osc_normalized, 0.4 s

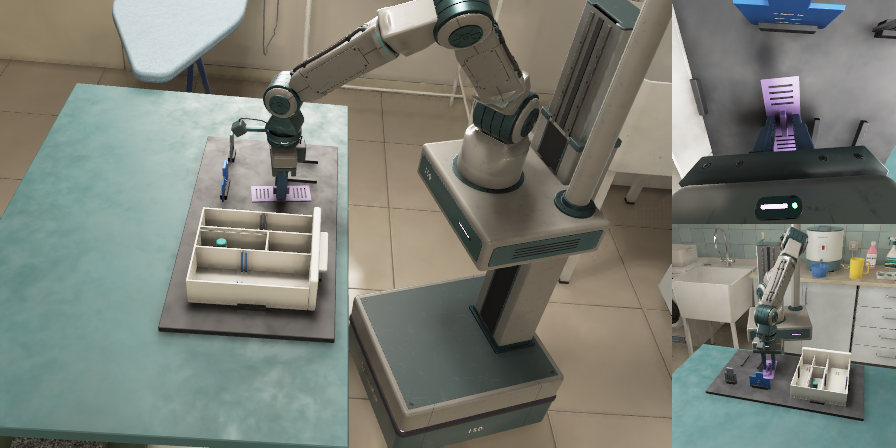R 542 -14 29, 1 1 -100, -18 -98 -1, 24. Camera 842 1052 943, -28 -69 -67, -95 30 9

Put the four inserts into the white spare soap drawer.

[0.001, 0.000, 0.003, 0.000, 0.000, 0.000, 1.00]
